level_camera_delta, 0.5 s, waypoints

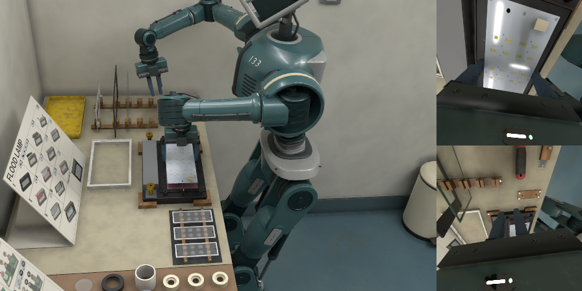R -169 949 1614, 19 97 -13, 93 -14 35, 20. L -63 1064 1373, 0 100 0, 99 1 13, 99. Base. Camera 1124, 4 59 81, 100 -7 0

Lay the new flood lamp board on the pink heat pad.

R483498542512474524500 L500502500500500500488 B500500500
